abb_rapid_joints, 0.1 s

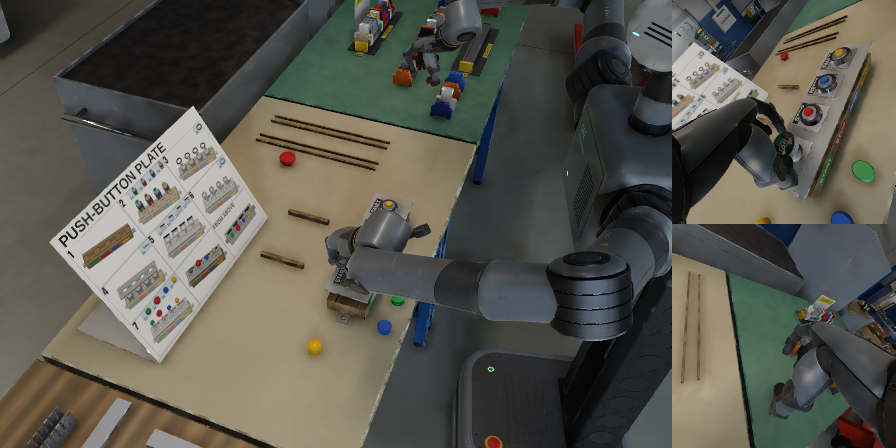R joints 116 121 -110 123 -113 83 -101, 440 -431 153, 1 -1 -100, 57 -82 1, 29, tips 17 15 108, 27 77 109, 6 44 75, -13 40 66. L joints 111 83 -126 107 -50 27 148, 539 167 85, 0 -1 -100, -68 74 -1, 21, tips 17 -21 108, 26 -71 109, 6 -45 63, -14 -42 56. Torso joints 615. Base. Camera 455 949 991, 10 -70 -71, -99 -14 0
T_ROB_R: MoveAbsJ [116.0,121.2,-109.8,123.2,-112.7,83.2,-101.5], vmax, fine, tool0;
T_ROB_R: g_MoveTo 28.6;
T_ROB_R: Set_thumb [17.0,15.5,107.8];
T_ROB_R: Set_index [26.8,77.4,109.3];
T_ROB_R: Set_middle [5.6,43.6,75.1];
T_ROB_R: Set_ring [-13.1,40.5,66.3];
T_ROB_L: MoveAbsJ [110.7,83.0,-125.7,106.8,-50.1,27.0,148.4], vmax, fine, tool0;
T_ROB_L: g_MoveTo 20.6;
T_ROB_L: Set_thumb [17.2,-20.7,107.9];
T_ROB_L: Set_index [26.1,-70.6,108.8];
T_ROB_L: Set_middle [5.6,-44.9,63.4];
T_ROB_L: Set_ring [-13.5,-42.3,56.5];
Set_torso [615.0];
Set_base [0.0,0.0,0.0];

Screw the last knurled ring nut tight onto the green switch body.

T_ROB_R: g_MoveTo 28.3;
T_ROB_R: Set_thumb [16.5,15.6,107.5];
T_ROB_R: Set_index [26.2,77.5,109.2];
T_ROB_R: Set_middle [5.6,43.3,74.8];
T_ROB_R: Set_ring [-13.2,40.5,66.4];
T_ROB_L: MoveAbsJ [110.2,83.0,-125.4,106.5,-49.7,27.1,147.8], vmax, fine, tool0;
T_ROB_L: g_MoveTo 5.4;
T_ROB_L: Set_thumb [18.2,-26.8,106.6];
T_ROB_L: Set_index [26.2,-64.3,106.8];
T_ROB_L: Set_middle [5.6,-44.9,63.3];
T_ROB_L: Set_ring [-13.3,-41.9,56.6];
